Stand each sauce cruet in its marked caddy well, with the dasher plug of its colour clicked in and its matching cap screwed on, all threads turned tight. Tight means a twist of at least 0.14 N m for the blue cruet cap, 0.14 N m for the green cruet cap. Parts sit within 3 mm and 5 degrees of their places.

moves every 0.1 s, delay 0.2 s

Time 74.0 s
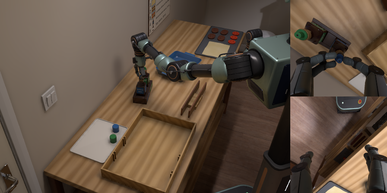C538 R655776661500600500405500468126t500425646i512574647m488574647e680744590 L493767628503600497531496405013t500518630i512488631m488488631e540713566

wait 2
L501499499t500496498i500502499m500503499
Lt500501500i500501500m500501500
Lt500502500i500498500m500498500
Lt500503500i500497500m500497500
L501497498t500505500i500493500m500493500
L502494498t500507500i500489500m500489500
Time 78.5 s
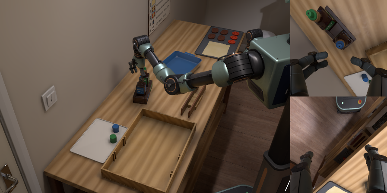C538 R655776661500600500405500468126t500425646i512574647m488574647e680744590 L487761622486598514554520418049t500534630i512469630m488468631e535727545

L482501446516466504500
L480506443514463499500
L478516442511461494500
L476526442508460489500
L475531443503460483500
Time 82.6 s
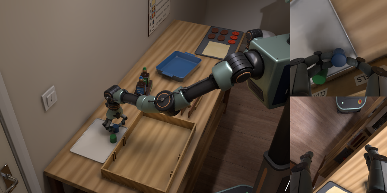C538 R655776661500600500405500468126t500425646i512574647m488574647e680744590 L459800559500600500584500554027t500524628i512479630m488481630e524721516

Lt500491496i500509496m500508496
hold
Lt500490496i500510496m500510496
L501495499
L501489500
L502477504501498503500
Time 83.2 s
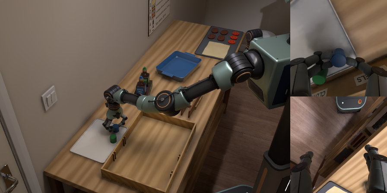C538 R655776661500600500405500468126t500425646i512574647m488574647e680744590 L459800559500600500584500554027t500524628i512479630m488481630e523721515

L505461511503494507500
L508451519505490510500t500489496i500511496m500510495
L513451530509485513500t500488495i500512495m500511494
L516452540513481516500t500486494i500513494m500512494
L521450548516477515500t500485493i500514493m500513493
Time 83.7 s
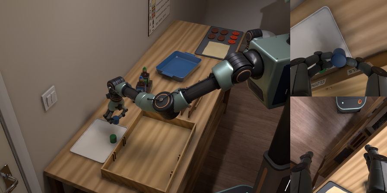C538 R655776661500600500405500468126t500425646i512574647m488574647e680744590 L462781567485599506575508565026t500524629i512480631m488481630e520713502

L526444557520474510500
L530444562521472503500
L532455561519471495500
L532470557514472489500
L533485553506474484500
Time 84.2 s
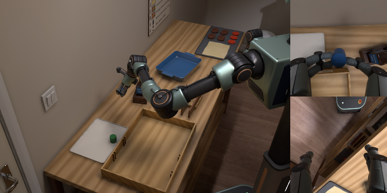C538 R655776661500600500405500468126t500425646i512574647m488574647e680744590 L473756594465591523541493591026t500524629i512480631m488481630e521717510

L533495549500476480500
L533498545495477480500t500487495i500513494m500512494
L532498538490479482500t500490496i500511495m500510495
L530498533488482483500
L523498522490487489500
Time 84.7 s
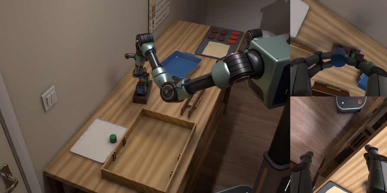C538 R655776661500600500405500468126t500425646i512574647m488574647e680744590 L491751621486598513491485599026t500524629i512480631m488481630e536723552

L514498512494492494500t500489496
L506499503t500490496i500510495
hold
hold
hold
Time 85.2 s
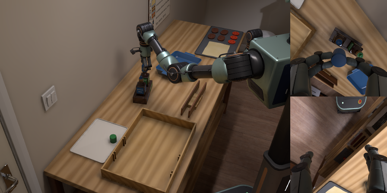C538 R655776661500600500405500468126t500425646i512574647m488574647e680744590 L499750629500600499473501596027t500524629i512480631m488481630e540716565

hold
hold
L501499499
L500499499
hold
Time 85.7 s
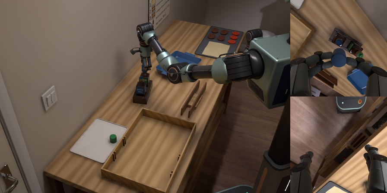C538 R655776661500600500405500468126t500425646i512574647m488574647e680744590 L499751629500600500473500596027t500524629i512480631m488481630e540716565

hold
hold
L500500498499500500500
L497502497
L493507496499500499500
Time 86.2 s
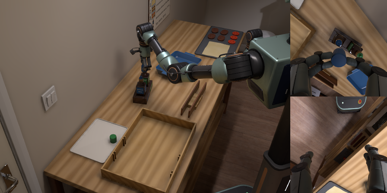C538 R655776661500600500405500468126t500425646i512574647m488574647e680744590 L498751629500600499473501596027t500524629i512480631m488481630e540715565

L490511495
L491516495
L495518496500499500500
L499519497
L501517499500500500500
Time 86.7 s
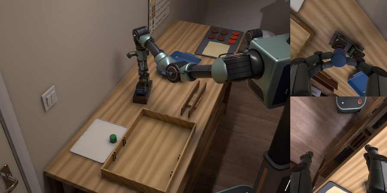C538 R655776661500600500405500468126t500425646i512574647m488574647e680744590 L494758628501600498473502596027t500524629i512480631m488481630e539714565

L502515499
L501510499
L501506499
hold
Lt500488496i500512494m500511495
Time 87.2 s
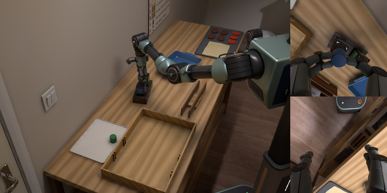C538 R655776661500600500405500468126t500425646i512574647m488574647e680744590 L494765628501600498473502596027t500524629i512480630m488481630e539715564

Lt500487495i500513494
Lt500485494i500514493m500513494
hold
L502502498500502500500
L502502498500515500500
L501502498500530500500
L501502498499544500500
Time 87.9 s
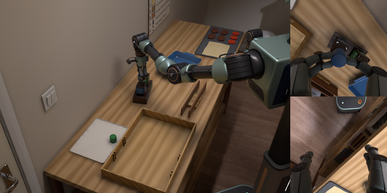C538 R655776661500600500405500468126t500425646i512574647m488574647e680744590 L494765628501600498481502598027t500524629i512480630m488481630e540716564

L501502498499554500500
L501502498500558500500
L501502498500559499500
L501502498500559499500
L501502498500561500500
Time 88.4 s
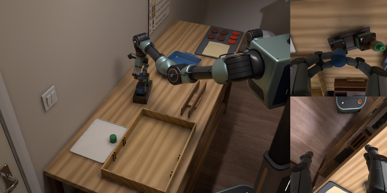C538 R655776661500600500405500468126t500425646i512574647m488574647e680744590 L493765627499600498568502573027t500524629i512480630m488481630e540717564

L501502498500560500500
L501502499499559500500
L501502499499559499500
L501502499500560499500
L501502499500559499500
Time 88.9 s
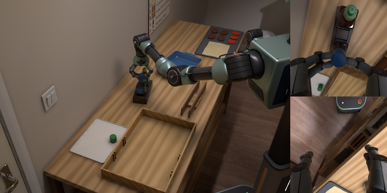C538 R655776661500600500405500468126t500425646i512574647m488574647e680744590 L493765627498600500596502472027t500524629i512480630m488481630e540718563

L502502499500561500500
L502502499500561500500
L502502499499559500500
L502502499499557499500
L502502499499558499500
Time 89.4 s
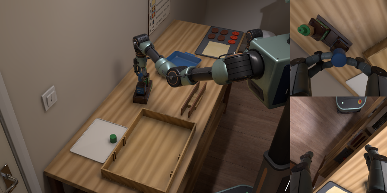C538 R655776661500600500405500468126t500425646i512574647m488574647e680744590 L493765628498600502521502402027t500524629i512480630m488481630e539718562

L502502499499558499500
L502502498500556500500
L502502498500556500500
L502502498499557500500
L502502498499557500500
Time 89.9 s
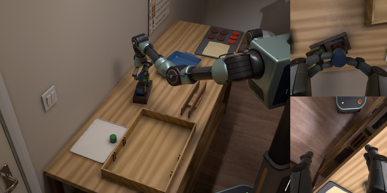C538 R655776661500600500405500468126t500425646i512574647m488574647e680744590 L493766628501600502426502433027t500524629i512480630m488481630e539717562

L502502498499558500500
L502502498499559500500
L502502498499559500500
L502502498499554499500
L502502498500544499500
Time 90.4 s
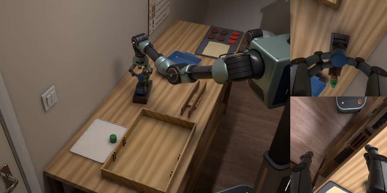C538 R655776661500600500405500468126t500425646i512574647m488574647e680744590 L494766628502600500405502531027t500524629i512480630m488481630e539716564

L502502498500527500500
hold
hold
L501501498500502500500t500487494i500513493m500512494
L501501498500503500500t500494498i500506497m500506498
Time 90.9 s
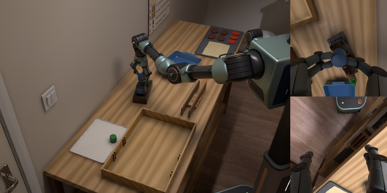C538 R655776661500600500405500468126t500425646i512574647m488574647e680744590 L494766628502600499427502568027t500524629i512480630m488481630e539715564

L501501498500501500500t500501500i500500501m500500501
L501501498499496500500t500502500i500498500m500498500
L501501498499484500500t500503500i500497500m500497500
L501500499500470501500t500504501i500495500m500495500
L501499499501456501500t500504501i500495500m500493500
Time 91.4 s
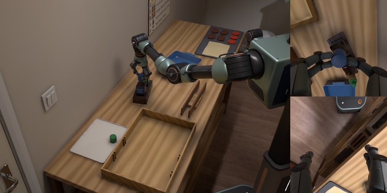C538 R655776661500600500405500468126t500425646i512574647m488574647e680744590 L494767628502600498418503558032t500527629i512478631m488479631e539715565

L501498499500448501500t500501500m500495500
L501498498500444501500
L501498499500444501500
L501498499500444501500
L501498499500443500500
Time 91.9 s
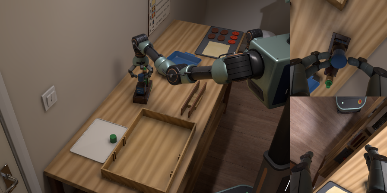C538 R655776661500600500405500468126t500425646i512574647m488574647e680744590 L493766628501600500403501475038t500529629i512473631m488473631e539717563

L501498498500443500500
L501498498500443501500
L501498498500443501500
L502498498500443500500
L502498498500442500500
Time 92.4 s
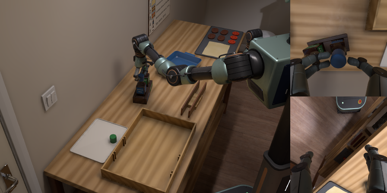C538 R655776661500600500405500468126t500425646i512574647m488574647e680744590 L493766628500600501473501404038t500529629i512473631m488473631e539718563

L502498499499443500500
L502499499499443500500
L502498499500444501500
L502498499500447501500
L502498499500454500500
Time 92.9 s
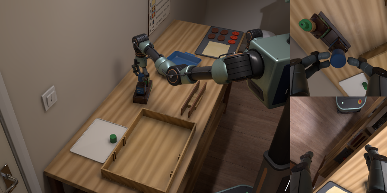C538 R655776661500600500405500468126t500425646i512574647m488574647e680744590 L493766627500600499570500429038t500529629i512473631m488473631e540717563

L501498499500467500500
L501499499500483500500
hold
hold
hold
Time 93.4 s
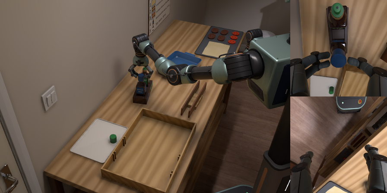C538 R655776661500600500405500468126t500425646i512574647m488574647e680744590 L493766628500600499596499471038t500529629i512473631m488473631e540717563

hold
hold
L502498498
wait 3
L501498500501501501500t500494500i500505500m500505500
L501498500502503501500
L501499500i500505500m500505500
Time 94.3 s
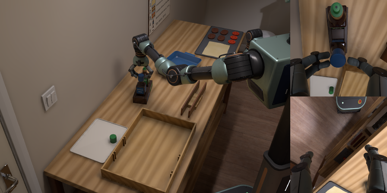C538 R655776661500600500405500468126t500425646i512574647m488574647e680744590 L493766628500600499595500470036t500527629i512474631m488474631e540717563

Lt500502500i500505500m500505500
Lt500500499i500502499m500502499
L501499499500502500500t500493496i500506497m500506497
L502499499500513500500t500486493i500509495m500509495
L502498499500526500500t500486493i500511495m500511495
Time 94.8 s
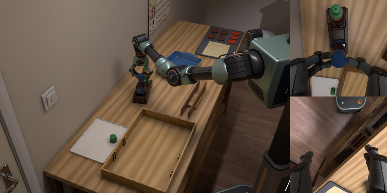C538 R655776661500600500405500468126t500425646i512574647m488574647e680744590 L493766628500600501594501467029t500525629i512479630m488479630e539718563

L502498499500541500500t500485494i500512495m500513495
L501498499500552500500
L501498499500556501500
L501499499500557501500i500513494m500513494
L502499499499557500500
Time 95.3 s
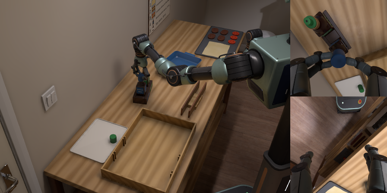C538 R655776661500600500405500468126t500425646i512574647m488574647e680744590 L493766628500600501545501411027t500523629i512479631m488479631e539718563

L502499499499557500500
L501499499500556500500
L501499499500558500500
L501499498500557501500
L502499499500557501500
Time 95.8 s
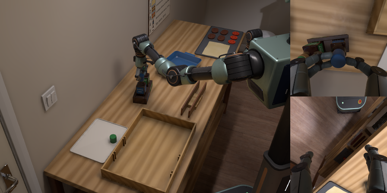C538 R655776661500600500405500468126t500425646i512574647m488574647e680744590 L493766628500600501444501417027t500523629i512479631m488479631e539717563

L501499499499558501500
L501499499499557500500
L502500499500556500500
L502500499500558501500
L502500499500555501500
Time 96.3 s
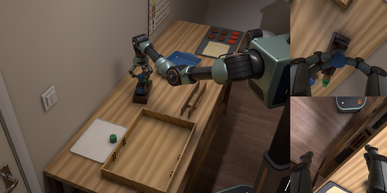C538 R655776661500600500405500468126t500425646i512574647m488574647e680744590 L493766628500600501400500506027t500523629i512479631m488479631e539717563

L501500499500546501500
L501500499500533501500
L501499499500517500500
hold
hold
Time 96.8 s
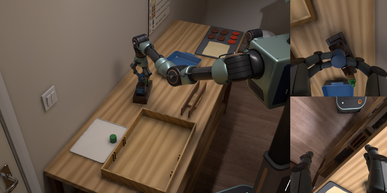C538 R655776661500600500405500468126t500425646i512574647m488574647e680744590 L493766628500600501429500571027t500523629i512479631m488479631e539717563

hold
L502499499500501501500t500491496i500508497m500508497
L502499499500502501500t500498500i500502500m500502500
Lt500501500i500499500m500499500
L501500499500496500500t500503500i500497500m500497500
L501500499500484500500t500504500i500496500m500496500
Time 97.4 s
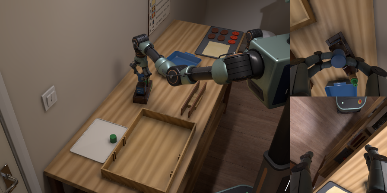C538 R655776661500600500405500468126t500425646i512574647m488574647e680744590 L493766628500600500431499572029t500524630i512479631m488479631e540718563

L501499499500472500500t500504500i500495500m500495500
L501498499501460500500t500502500
L502498499501450500500
L502498498500446500500
L502498498500445500500
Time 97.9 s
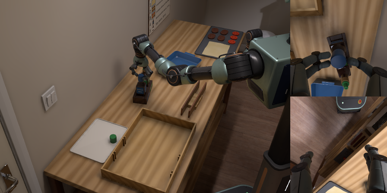C538 R655776661500600500405500468126t500425646i512574647m488574647e680744590 L493767628500600501405500533038t500528629i512474631m488473631e539718563

L501498499500446500500
L501499499500445500500
L501498499501445500500
L502498499501446500500
L501498498500445500500
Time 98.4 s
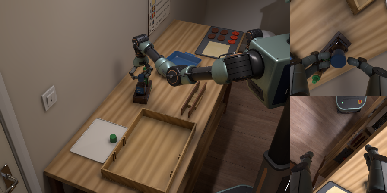C538 R655776661500600500405500468126t500425646i512574647m488574647e680744590 L493766628500600500422500437038t500528629i512473631m488473631e540718563

L502499499500446500500
L502499499501445500500
L502498499501445500500
L501498499500446500500
L501498499500445499500
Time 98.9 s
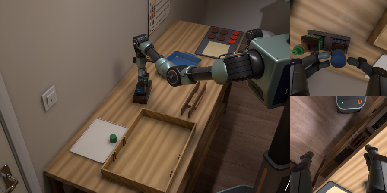C538 R655776661500600500405500468126t500425646i512574647m488574647e680744590 L493766628499600501522501402038t500528629i512473631m488473631e540718562

L502499499501446500500
L501498499501446500500
L502498499501445500500
L501498499500447500500
L502499499500454500500
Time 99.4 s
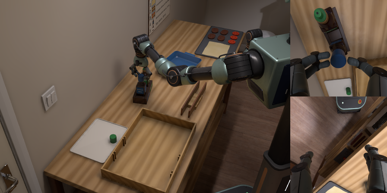C538 R655776661500600500405500468126t500425646i512574647m488574647e680744590 L493766628500600501590500457038t500528629i512473631m488473631e540718563

L502499499500464500500
L502499499500480500500
hold
L501498499
hold
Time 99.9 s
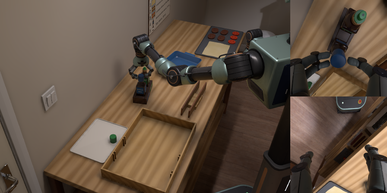C538 R655776661500600500405500468126t500425646i512574647m488574647e680744590 L493766628500600500598500519038t500528629i512473631m488473631e540718563

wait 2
L501498499500502500500t500493500i500505500m500505500
L501498498500503500500
Li500505500m500505500
Lt500502500i500505500m500505500
Lt500500499i500503499m500503499
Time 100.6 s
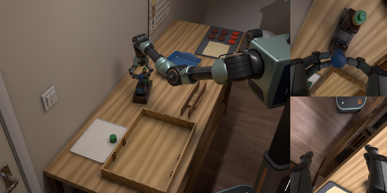C538 R655776661500600500405500468126t500425646i512574647m488574647e680744590 L493766628500600500599500516030t500523630i512477631m488477631e540718563

L501499499500502500500t500492495i500508496m500508496
L501499499500513500500t500483491i500512493m500512493
L502499499500527500500t500482490i500514493m500513493
L502498499500542500500t500481490i500515493m500514493
L502499499500553500500m500515493
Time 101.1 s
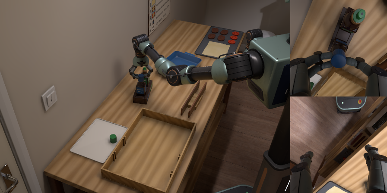C538 R655776661500600500405500468126t500425646i512574647m488574647e680744590 L493766628500600500600500496027t500523629i512479630m488480630e540718563

L501499499500559500500i500516493
L501499499500559500500t500482490
L501500499500558500500
L501500499500559500500
L501500499500559500500
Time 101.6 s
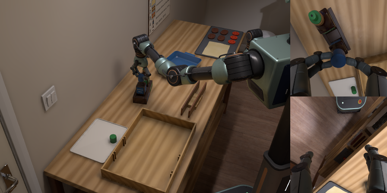C538 R655776661500600500405500468126t500425646i512574647m488574647e680744590 L493766628500600500557500418027t500523629i512479630m488479630e540718563

L501500499500558500500
L501500499499558500500
L501501499499560501500
L501501499500560501500
L501501498500559500500
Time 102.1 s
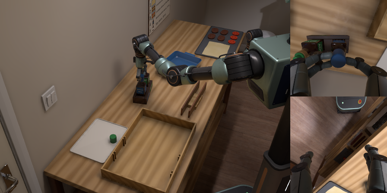C538 R655776661500600500405500468126t500425646i512574647m488574647e680744590 L493766628500600500454500411027t500523629i512479630m488479630e540717563

L501501498499554500500
L501501499499549501500
L501501499500541501500
L501501498500536501500
L501501498499529500500
